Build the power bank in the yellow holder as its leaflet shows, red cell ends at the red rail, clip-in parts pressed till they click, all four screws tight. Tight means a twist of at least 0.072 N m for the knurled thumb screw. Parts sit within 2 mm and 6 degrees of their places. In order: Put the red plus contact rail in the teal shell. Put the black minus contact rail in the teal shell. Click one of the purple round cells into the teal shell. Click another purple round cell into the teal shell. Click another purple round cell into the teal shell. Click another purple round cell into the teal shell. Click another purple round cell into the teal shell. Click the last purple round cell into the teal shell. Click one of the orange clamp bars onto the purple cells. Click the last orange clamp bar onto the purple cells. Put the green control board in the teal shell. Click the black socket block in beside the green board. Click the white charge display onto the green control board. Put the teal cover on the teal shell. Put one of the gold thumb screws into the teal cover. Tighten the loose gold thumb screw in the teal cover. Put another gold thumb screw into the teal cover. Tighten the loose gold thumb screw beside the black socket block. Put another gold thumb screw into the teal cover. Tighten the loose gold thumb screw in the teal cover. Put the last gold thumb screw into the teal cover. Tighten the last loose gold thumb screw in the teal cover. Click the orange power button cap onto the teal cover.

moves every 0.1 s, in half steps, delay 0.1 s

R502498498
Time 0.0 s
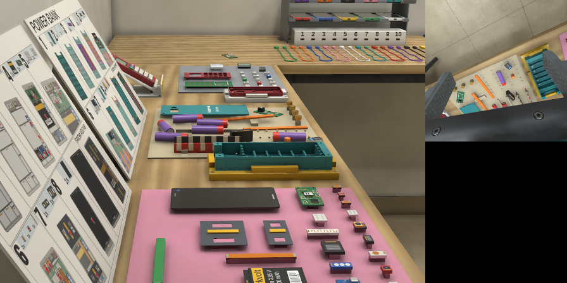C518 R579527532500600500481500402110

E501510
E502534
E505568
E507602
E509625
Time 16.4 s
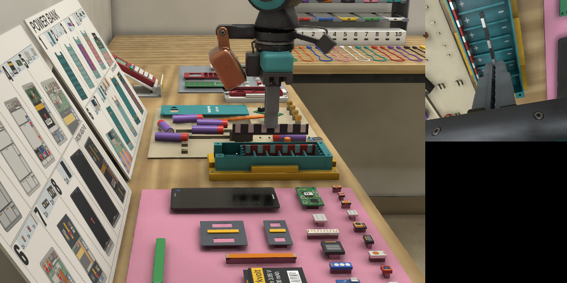C518 R523579505500600500505500400002

R523518475
hold
hold
hold
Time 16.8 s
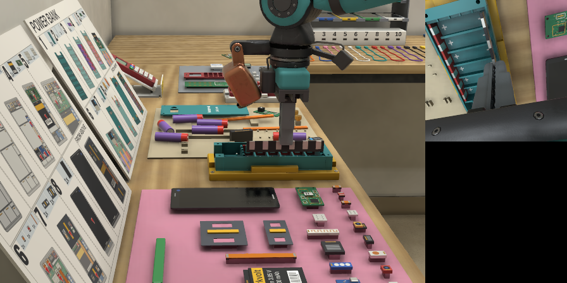C518 R527583501500600500505500400002

R500498498
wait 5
R500502500
R500506500
R500512500
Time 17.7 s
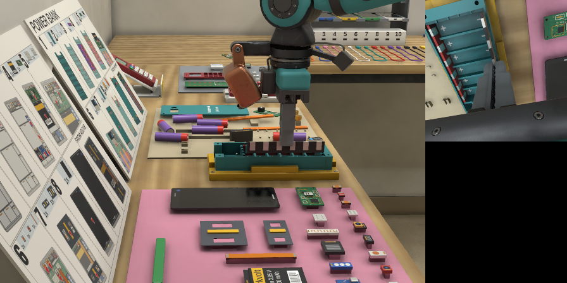C518 R526583501500600500505500400002

R502514498
R502516498
R502516498
R502516498
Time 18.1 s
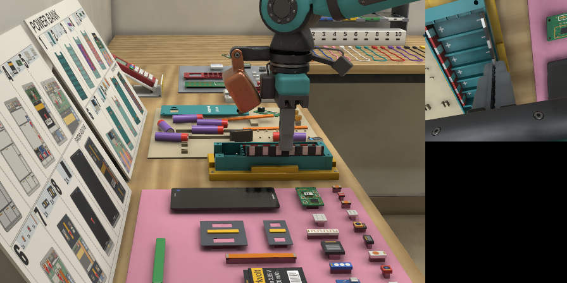C518 R526586501500600500505500400002

hold
hold
R502500498
hold
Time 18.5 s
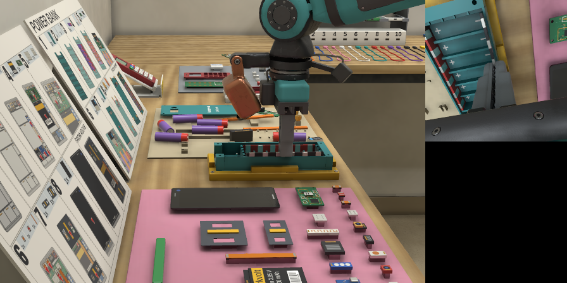C518 R526588501500600500505500400002

hold
hold
R502498498500500500511
hold
hold
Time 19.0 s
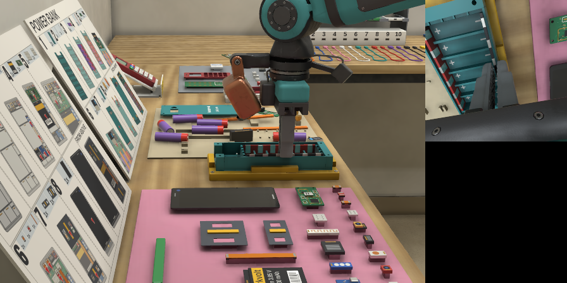C518 R526588501500600500505500400013

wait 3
R502484502500498500500
R502472510500490500500
R506466534500468500500
R510470563500440500540
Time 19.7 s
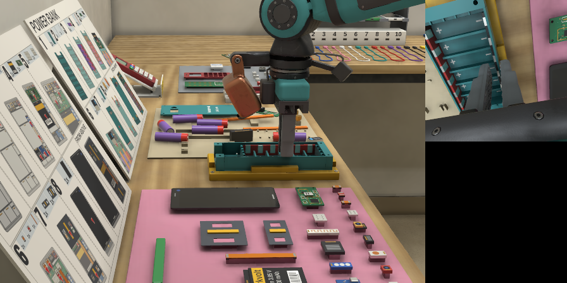C518 R527586501500600500507500400013

R515482592500414500540
R519492613500396500540
R522500623500386500540
R522504629502382501525
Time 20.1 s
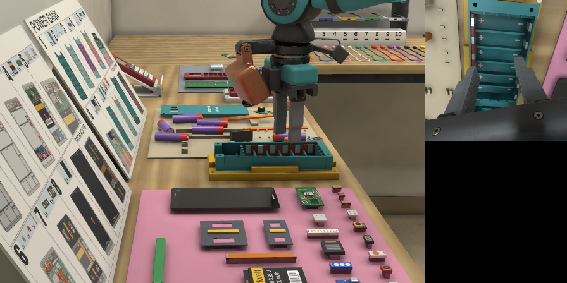C518 R529583515500600500549500413063

R522506627502380501500
R521506625501384501500
R520510612502394499500
R517510599502408499500
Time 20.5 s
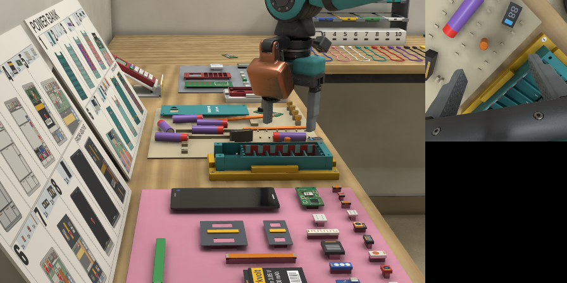C518 R531584534499600499590500457078

R513510572502430499500
R509506551502450500500
R506504527
R505502514502486500500
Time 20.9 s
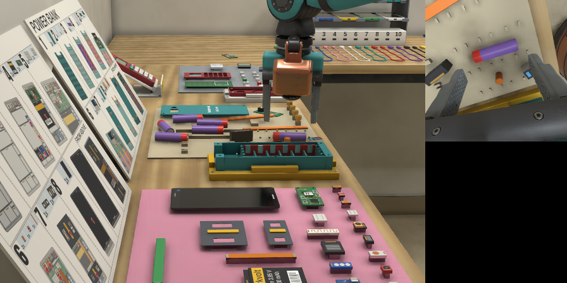C518 R533586546500600500600500494078

R502498504
hold
hold
hold
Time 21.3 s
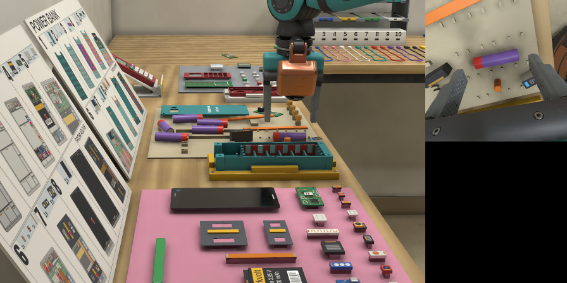C518 R534587547500600500600500497078

hold
R502502496
R502510494
R502520494500502500500
R502528496
R502530498
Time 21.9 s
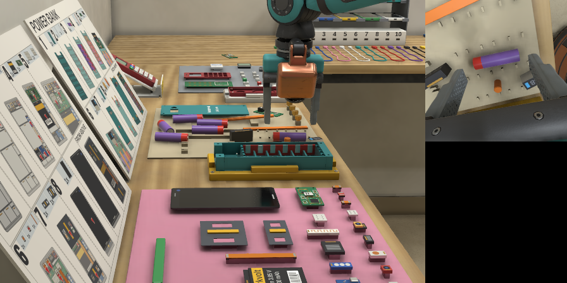C518 R534589547500600500600500497078

R502528498
R502518498
R502510498
hold
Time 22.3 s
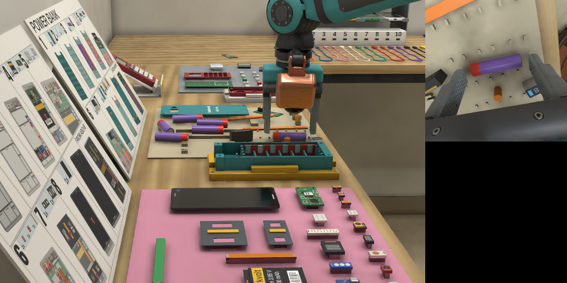C518 R534593547500600500600500496078

hold
R500498498500500500460
R500498498500500500460
R500496498500500500460
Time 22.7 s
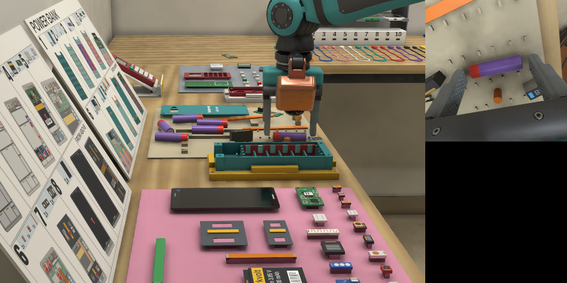C518 R534594547500600500600500496065

R502496498500500500490
R502496498500500500490
R502496498500500500490
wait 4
R502484498
R502466498
R502436496500502502500
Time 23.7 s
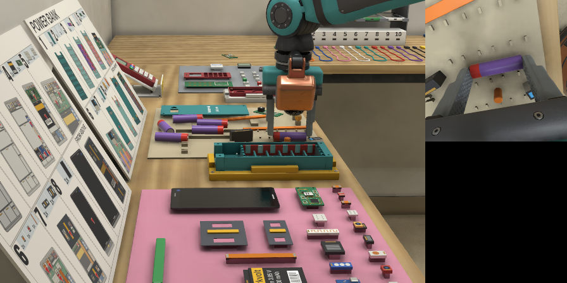C518 R534593547500600500600500496064

R504412490500510502500
R505398472500530500500
R510400451500552500500
R512426429500578500500
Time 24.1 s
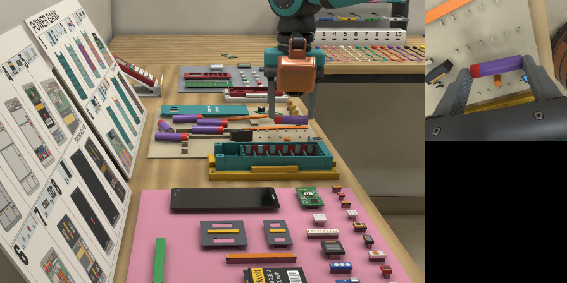C518 R534581545500600500599500489064

R516458410500598500500
R517486400500612500500
R519506395500618500500
R518516394500620500500
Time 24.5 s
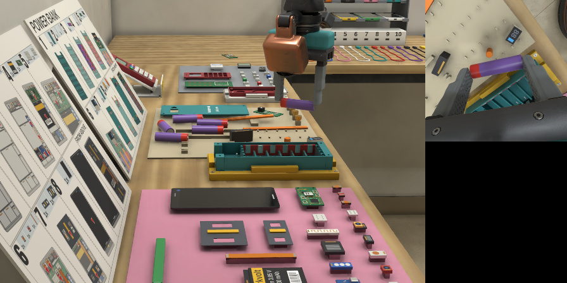C518 R536574530500600500577500436064

R519524395500620500500
R519532402499610502500
R517538416499596502500
R512536436499572502500
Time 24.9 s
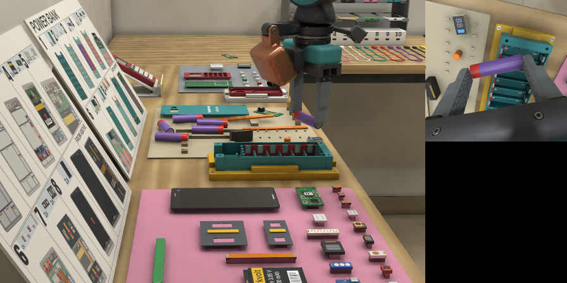C518 R539578517500600500533500406064

R509530455500552500500
R505518472500530500500
hold
hold
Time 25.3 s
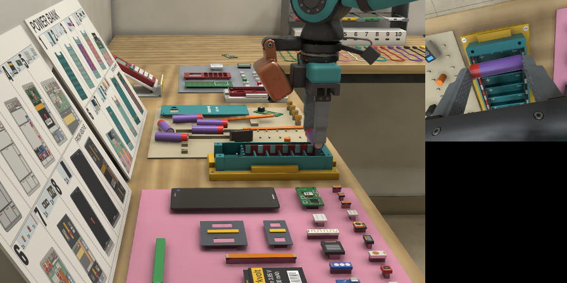C518 R540583510500600500506500400064

hold
R502498498
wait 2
R502498500
R500500500
R500504500
R500510500
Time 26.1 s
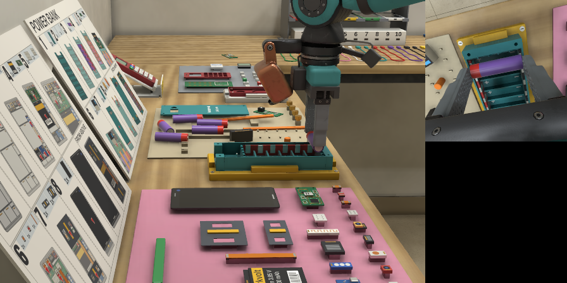C518 R540584510500600500505500400064

R502518498
R502524498
R502520498
hold
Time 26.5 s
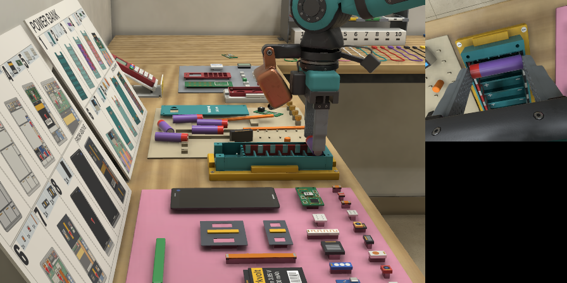C518 R540587510500600500505500400064

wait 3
R502498498500500500510
R502498498500500500507
hold
hold
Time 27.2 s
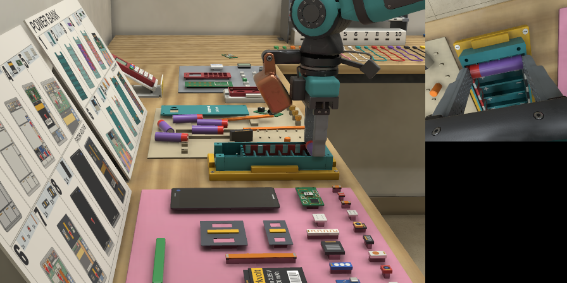C518 R540588510500600500505500400064

hold
hold
R500496498
R500492498
R498486498
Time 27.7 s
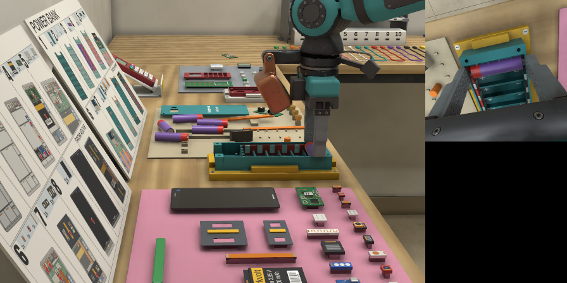C518 R540588510500600500505500400071

hold
hold
hold
R500496498500500500465
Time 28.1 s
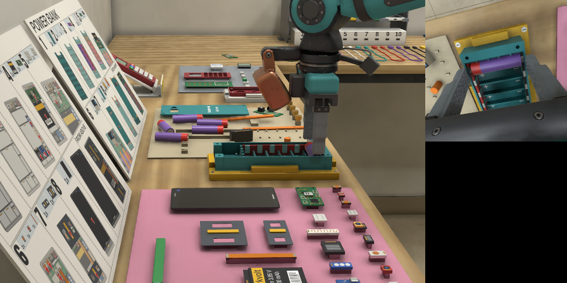C518 R539587510500600500505500400071

hold
hold
hold
R502498498
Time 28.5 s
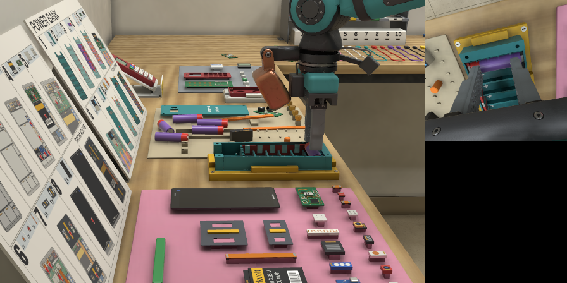C518 R539586510500600500505500400036

R502506498
R502514498
R502522500
R502524500
hold
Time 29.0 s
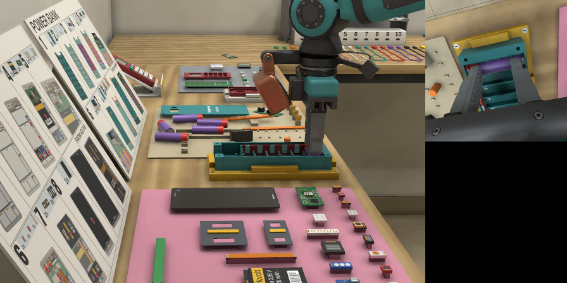C518 R539589510500600500505500400036

hold
R502510498
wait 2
R500496498
R500480500500502500500
R494450508500508500500
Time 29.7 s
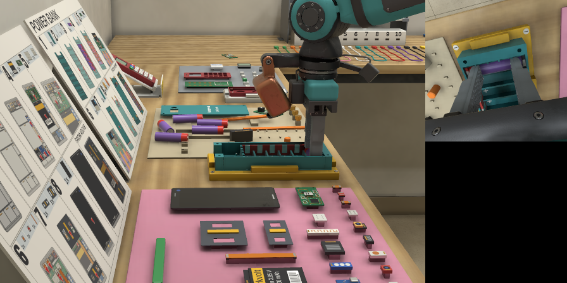C518 R539589510500600500505500400036

R483422517500518500500
R463412539500538500500
R443424559500560500540
R423452581500580500540
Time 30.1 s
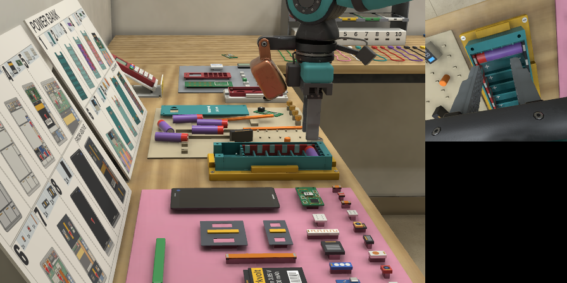C518 R536579513500600500493500400036

R408478595500594500532
R400498602500604500500
R396510608500608500500
R397514609500608500500
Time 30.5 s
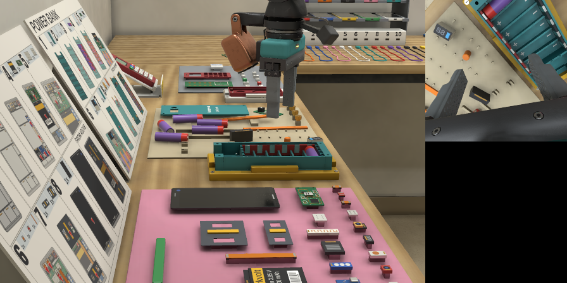C518 R522576528500600499447500415078

R396518608503608500500
R398522605503606500500
R402528601503602500500
R415536590502590501500
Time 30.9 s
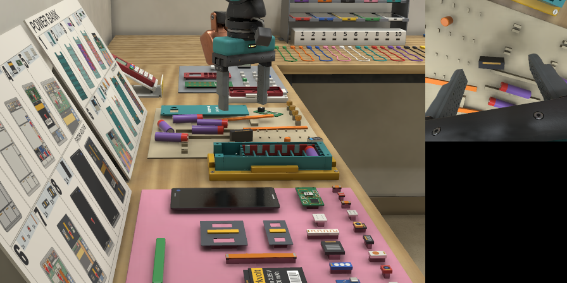C518 R506579544500600500410500457078

R429542575500574500500
R449538553500554500500
R467530533500536500500
R481518517502520502500
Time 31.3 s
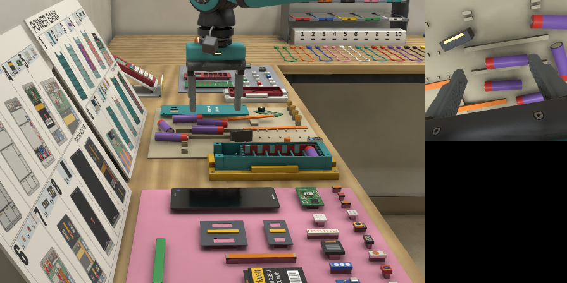C518 R495585556501600499400500495078

R492506508502510502500
R498500502
hold
hold
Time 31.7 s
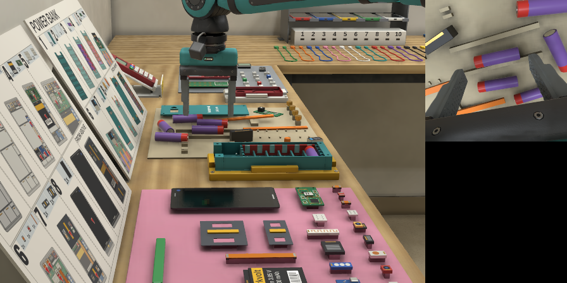C518 R494587558500600500400500501078

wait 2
R502502496
R502508496
R500518496
R500526496
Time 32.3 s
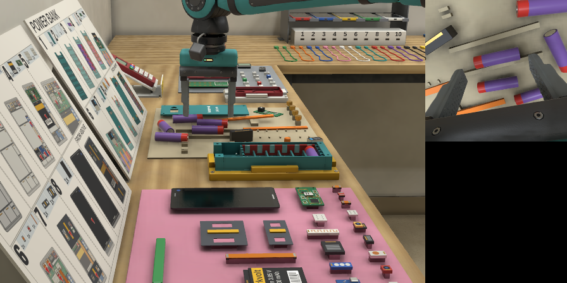C518 R494588557500600500400500501078

R500530498
R502528498
R502518498
hold
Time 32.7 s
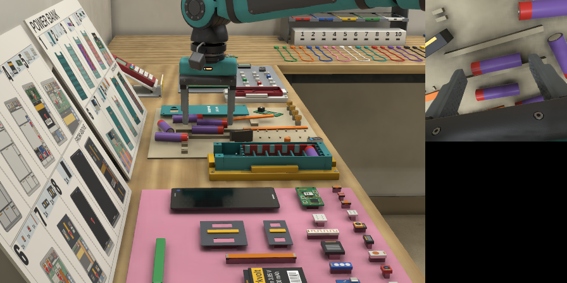C518 R493593557500600500400500501078

hold
hold
R502498498500500500460
R502498498500500500460
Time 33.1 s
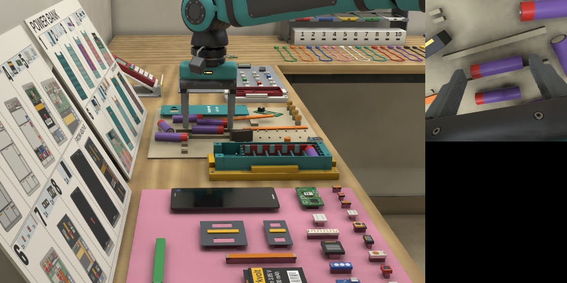C518 R493593557500600500400500501078

R502498498500500500460
R502498498500500500490
R502498498500500500490
R502498498500500500490
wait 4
R500484498
R502466498
